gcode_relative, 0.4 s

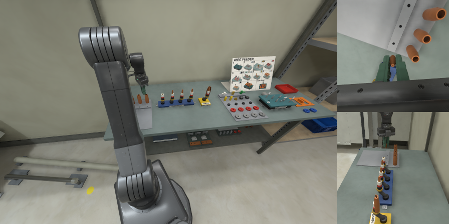R 577 -216 152, 0 0 -100, 100 7 0, 11. Base. Camera -97 -41 620, 62 -35 -70, -49 -87 0

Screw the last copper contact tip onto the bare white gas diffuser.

G91 G1 X-37.3 Y-83.7 Z11.8 A-0.1 B-0.1 C27.9 S0.0
